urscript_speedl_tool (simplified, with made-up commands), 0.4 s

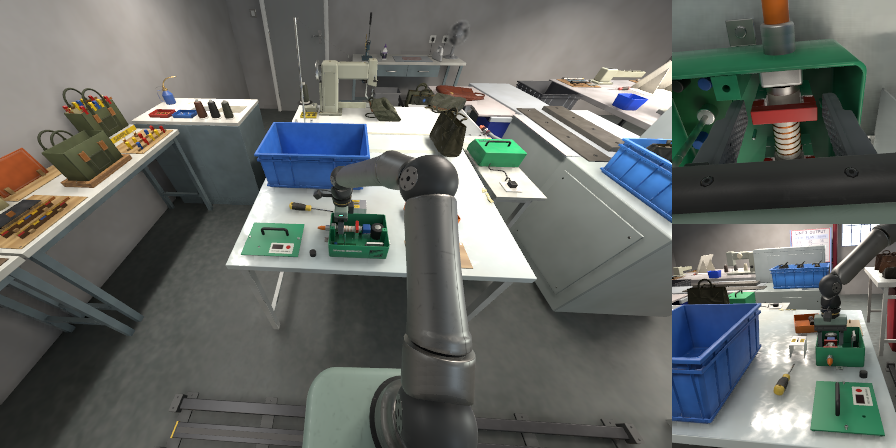R 20 647 615, 0 100 0, 5 0 100, 60. Base. Camera 704, 0 72 69, 100 0 0

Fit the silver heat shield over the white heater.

speedl(in_tool([-0.002, 0.003, -0.040, 0.00, 0.00, 0.00]), a=5)
rq_move(115)
set_base([0.000, 0.000, 0.000])
